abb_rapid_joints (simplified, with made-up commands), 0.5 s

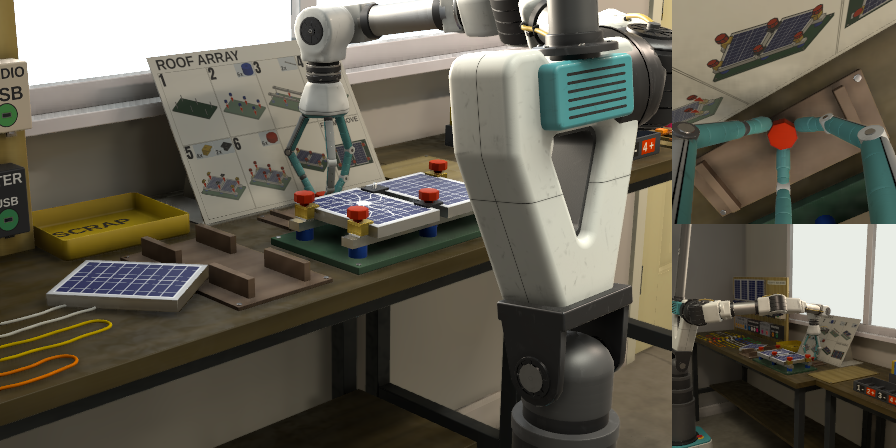R joints 108 35 -115 51 -72 81 -17, 727 -285 9, 0 0 -100, -86 -50 0, 27, tips 0 -21 198, 16 10 199, -18 9 199. Torso joints 251. Base. Camera -681 981 525, 71 -65 -29, -68 -74 0
MoveAbsJ [107.6,34.7,-114.9,51.4,-71.7,80.6,-16.7], v10, fine, tool0;
g_MoveTo 27.4;
Set_thumb [0.0,-21.3,197.9];
Set_index [15.9,9.6,199.1];
Set_middle [-18.0,9.5,198.7];
Set_torso [251.0];
Set_base [0.0,0.0,0.0];

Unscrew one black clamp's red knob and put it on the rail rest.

g_MoveTo 36.6;
Set_thumb [0.0,-25.7,198.0];
Set_index [21.3,13.1,199.2];
Set_middle [-21.5,12.2,198.8];
Set_base [0.1,-0.1,0.0];
